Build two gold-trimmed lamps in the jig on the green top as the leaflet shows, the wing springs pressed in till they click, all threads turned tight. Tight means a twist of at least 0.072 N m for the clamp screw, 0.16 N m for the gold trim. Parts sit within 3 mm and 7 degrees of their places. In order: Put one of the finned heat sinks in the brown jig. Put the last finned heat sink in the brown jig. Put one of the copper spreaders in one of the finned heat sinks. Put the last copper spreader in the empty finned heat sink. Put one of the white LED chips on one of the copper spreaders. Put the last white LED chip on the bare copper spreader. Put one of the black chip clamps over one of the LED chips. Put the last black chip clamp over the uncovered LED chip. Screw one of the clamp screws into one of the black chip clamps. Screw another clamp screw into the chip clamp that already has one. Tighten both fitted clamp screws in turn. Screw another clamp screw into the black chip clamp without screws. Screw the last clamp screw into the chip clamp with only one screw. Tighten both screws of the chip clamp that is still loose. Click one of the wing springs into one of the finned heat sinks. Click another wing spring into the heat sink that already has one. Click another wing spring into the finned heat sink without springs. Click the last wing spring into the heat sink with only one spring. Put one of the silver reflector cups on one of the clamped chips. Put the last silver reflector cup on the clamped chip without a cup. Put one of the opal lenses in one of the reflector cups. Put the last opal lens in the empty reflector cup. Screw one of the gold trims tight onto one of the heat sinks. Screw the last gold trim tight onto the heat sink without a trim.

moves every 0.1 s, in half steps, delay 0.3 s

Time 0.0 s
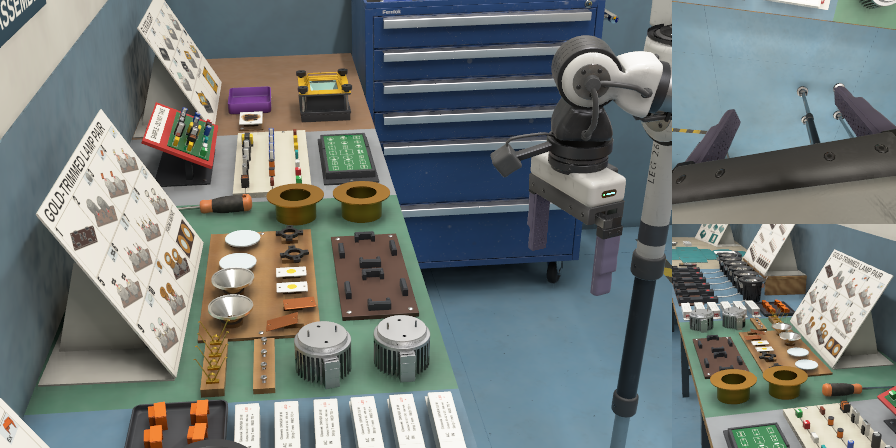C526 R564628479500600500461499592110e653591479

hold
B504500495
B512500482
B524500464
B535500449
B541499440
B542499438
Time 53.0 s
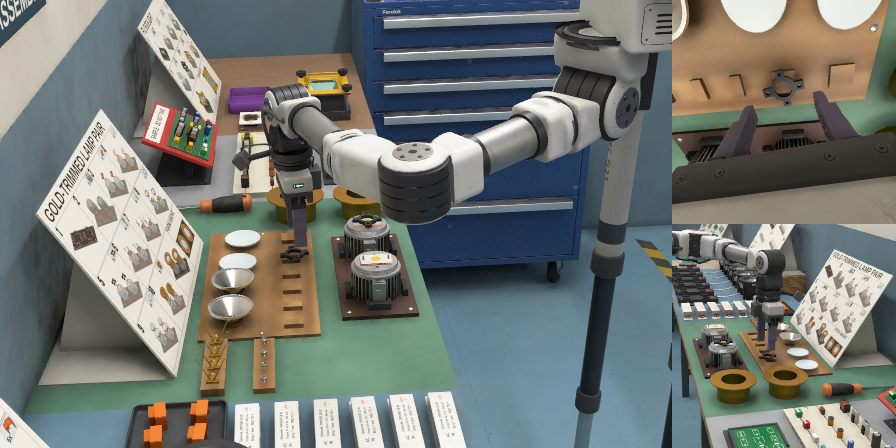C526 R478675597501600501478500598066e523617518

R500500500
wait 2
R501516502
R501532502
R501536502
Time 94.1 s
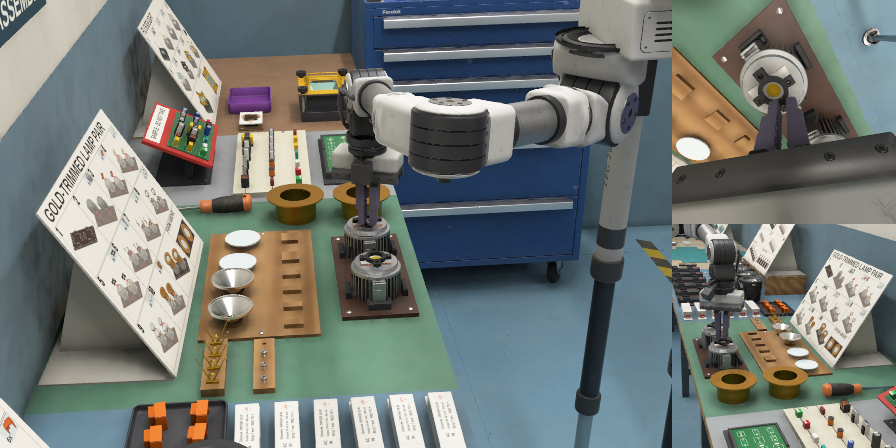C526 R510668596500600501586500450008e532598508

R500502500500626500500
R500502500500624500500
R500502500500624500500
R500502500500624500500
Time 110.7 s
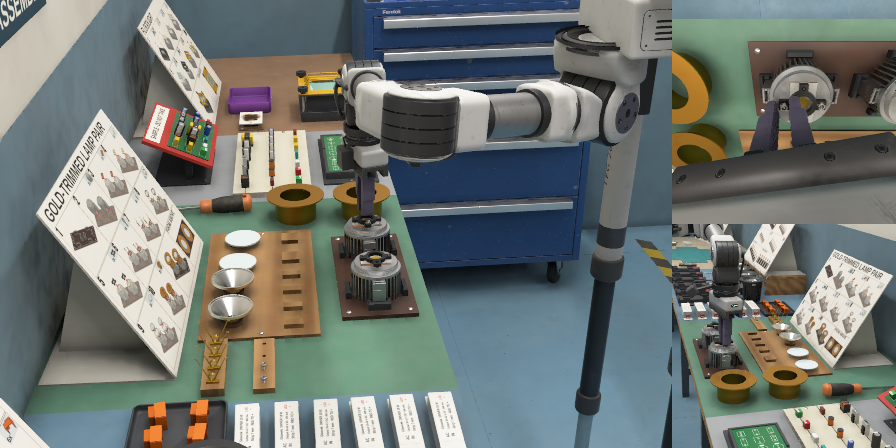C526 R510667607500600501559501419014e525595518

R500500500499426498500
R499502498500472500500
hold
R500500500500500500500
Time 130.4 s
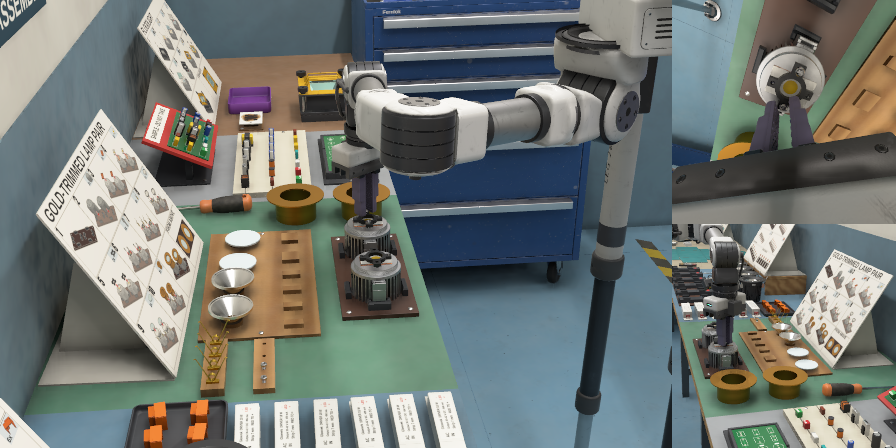C526 R509668607500600501438501421014e524599517

R500502500500386500500e501496502
R502502499499386498500
R500502500499386498500
R498502501500384500500
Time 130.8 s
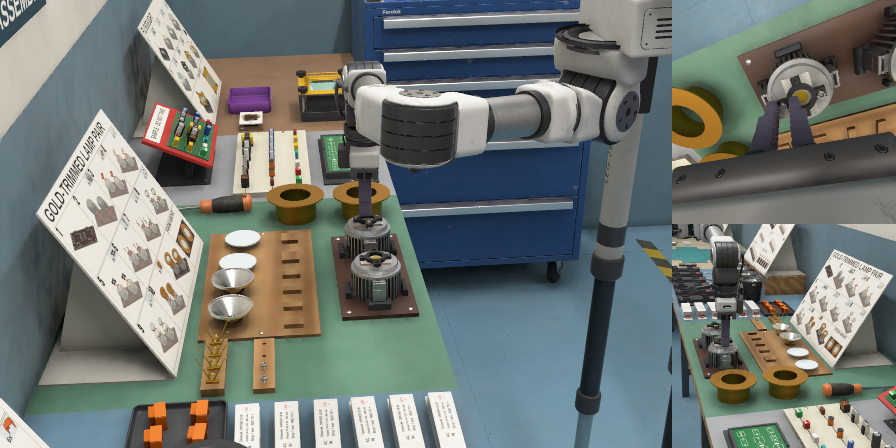C526 R509668607500600500517500401014e524597517

R500502500500384500500e501496497
R502502499500394500486
R500502500500432500500
hold
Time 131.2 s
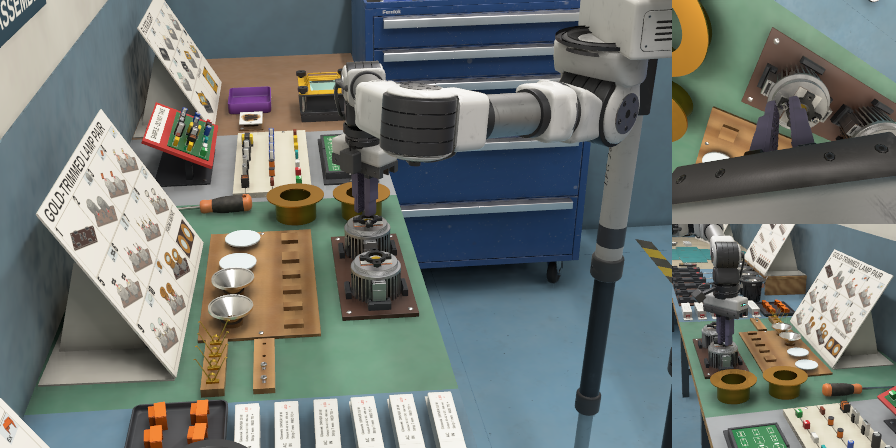C526 R509668607500600501584500447014e524595518

hold
hold
hold
hold
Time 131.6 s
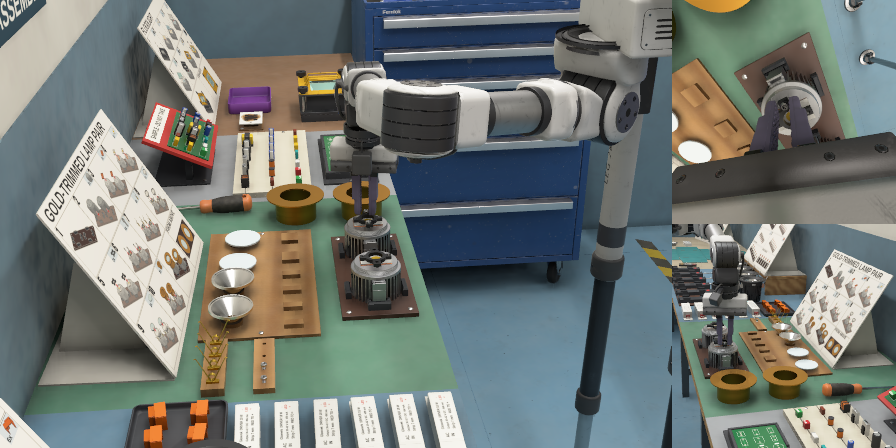C526 R510668607500600501599500484008e524595518

hold
R500502500500508500500
R500502500500550500500
R500502500500596500500
R500502500500620500500
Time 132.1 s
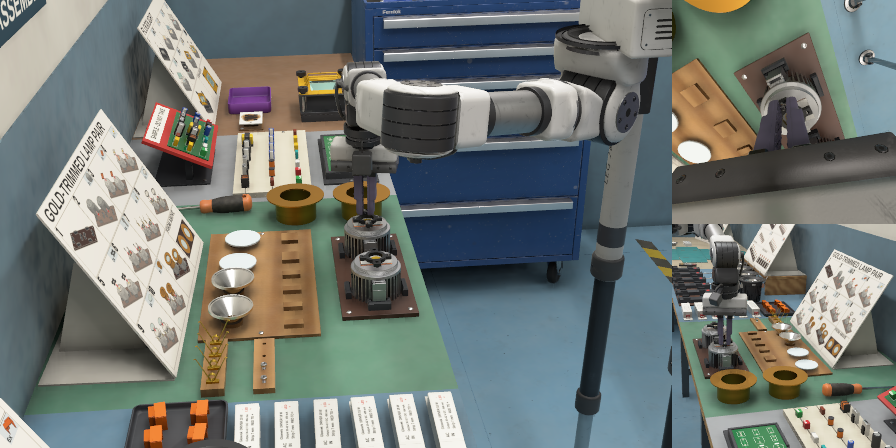C526 R510668607500600501598500483008e524595518

R500502500500624500500
R500502500502624499500
R500502500502626499500e501520493
R500502500500624500500
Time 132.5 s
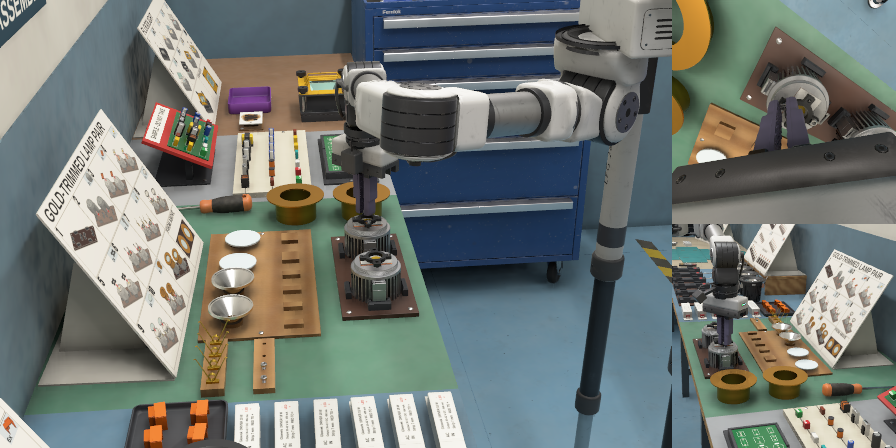C526 R510668607500600500549500413008e524596518

R500502500500624500500
R500502500500624500500
R500502500502624499500
R500504500502624499500
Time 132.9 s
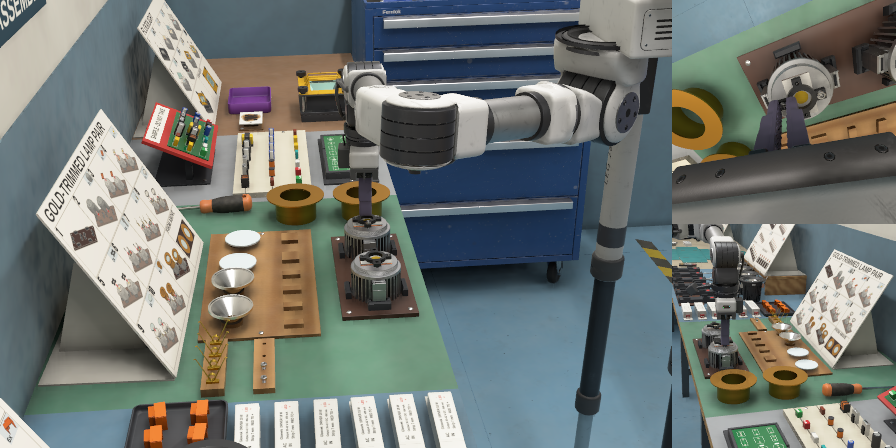C526 R510668607500600500473500404008e524599517

R500504500500624500500e499514498
R500504500500624500500
R500504500500622500500
R497504499502622499500
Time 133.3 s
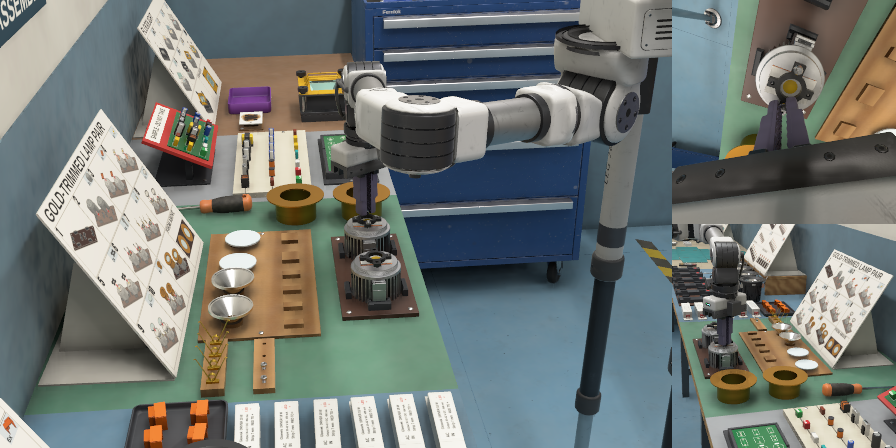C526 R510668607500600500408500462008e524600517

R497504499502624499500
R497504499500624500500e500512496
R498504501501622502500
R498504501500622500500
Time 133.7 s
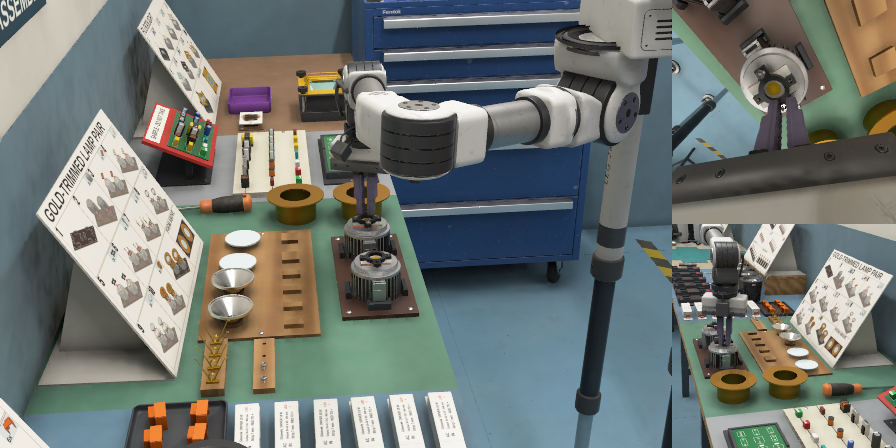C526 R510668607501600501412500548008e524602517

R498504501502624499500
R498504501502624499500
R498504501500624500500e499512498
R498504501501622502500
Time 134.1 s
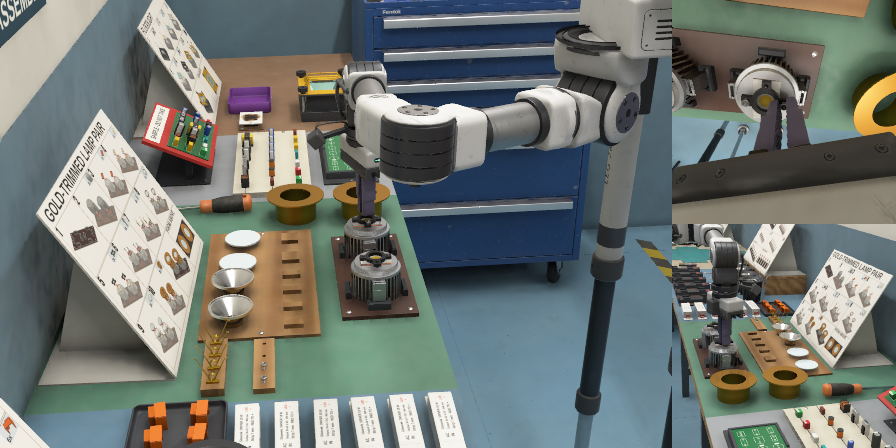C526 R510668607501600500483500599008e524603517

R498504501503622501500
R498504501502624499500
R498504501500616500510
R499504503500574500506
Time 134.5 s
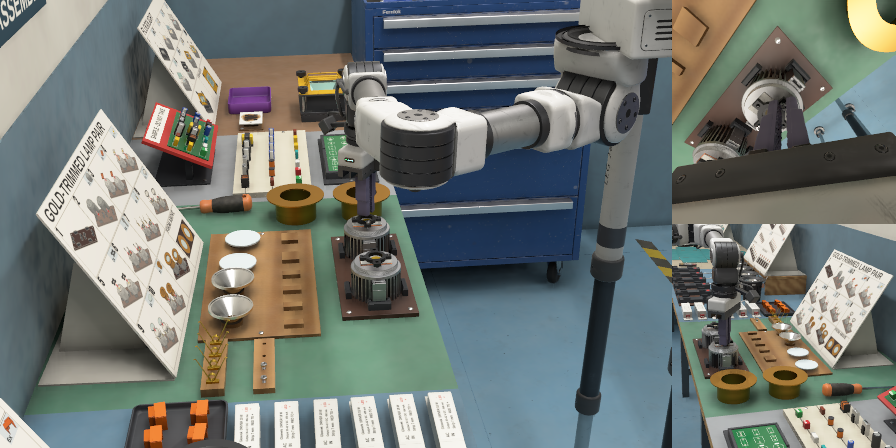C526 R510668606500600501574499567008e524605516

hold
hold
hold
hold
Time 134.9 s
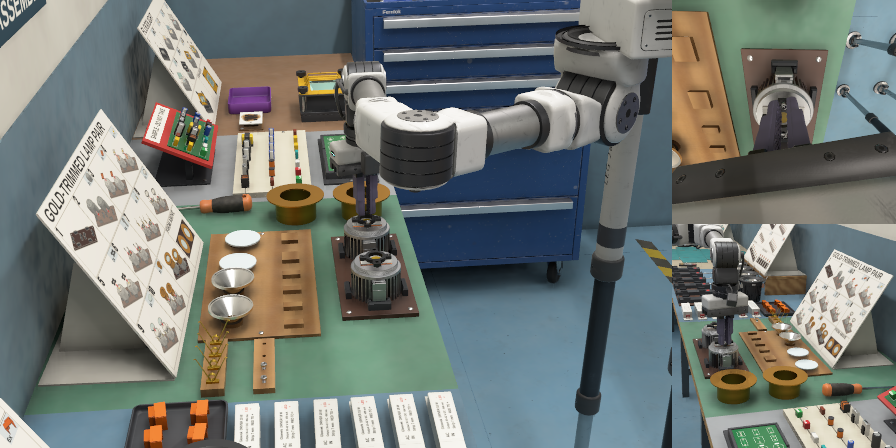C526 R510668607501600500596499529018e524605517

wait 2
R500504500502454499500
R500504500502406499500e502506499
R500504500500386500500
R500504500500384500500
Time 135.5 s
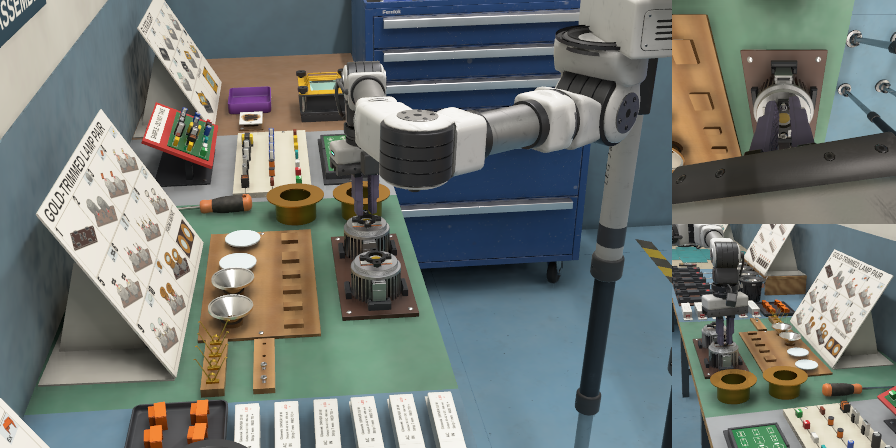C526 R509668607500600500592499540014e524605517

R502504499500384500500
R502504499499384498500
R503506501501384497500e501504497
R501506502502384499500
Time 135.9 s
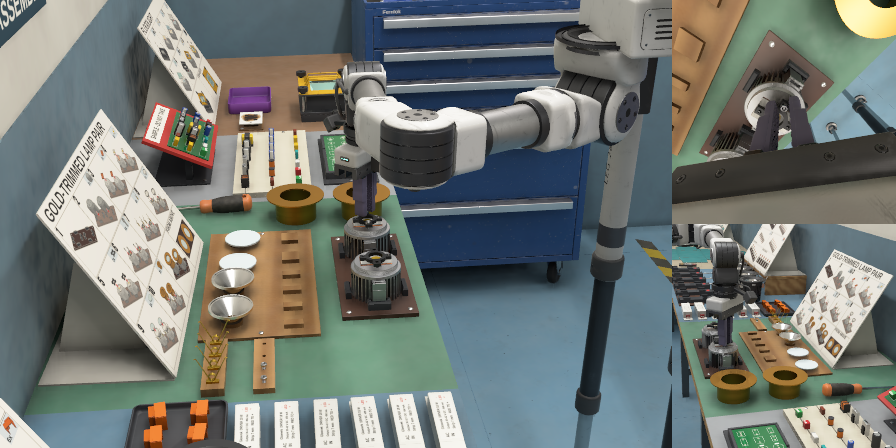C526 R509668607500600500532500595014e524604517

R503506501500384500500
R503506501499384498500
R503506503502386499500
R501506502502386499500e501504497
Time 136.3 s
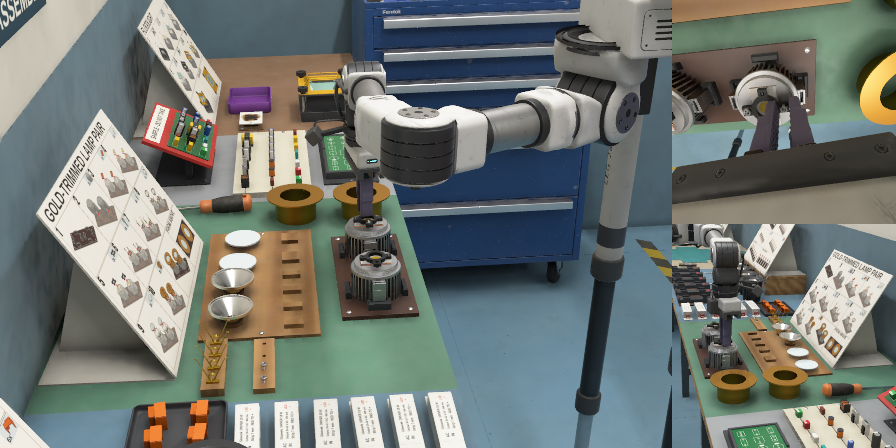C526 R509668606500600500460500592014e524603517

R500506500502384499500
R499506503500384500500
R502506504500384500500
R501506502502392499486
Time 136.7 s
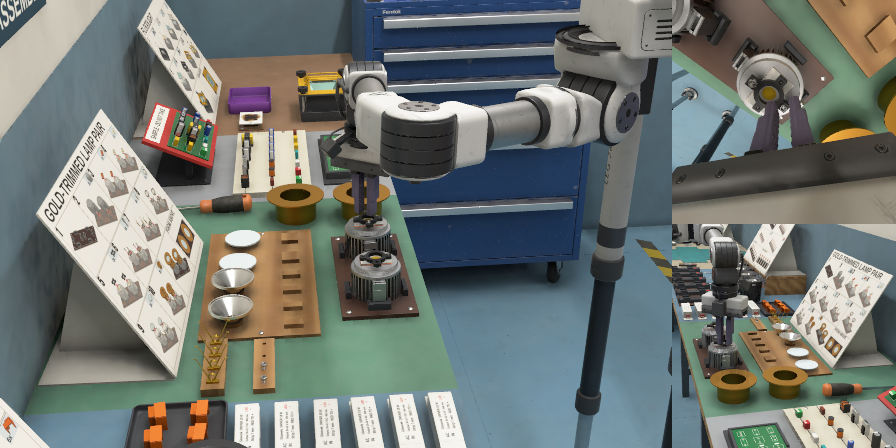C526 R510668606500600500405500532014e524602517

R500506500502432499500
R502506499500474500500
hold
hold
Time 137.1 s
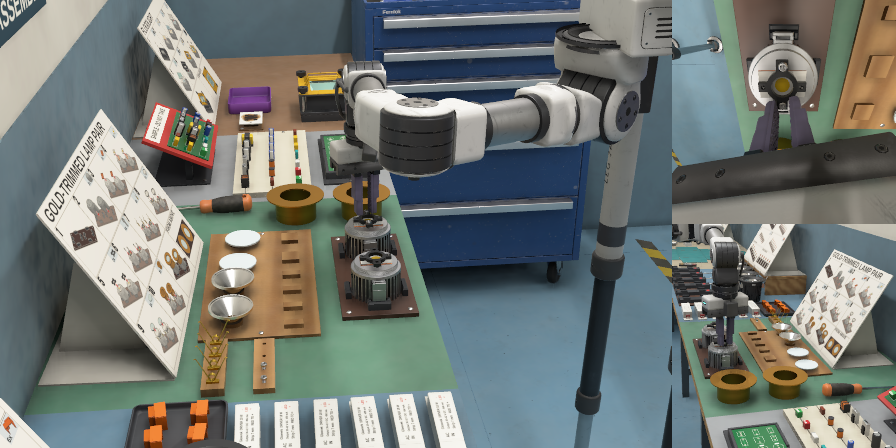C526 R509668607500600501410500456014e524601517

hold
hold
hold
R499506498499508498500
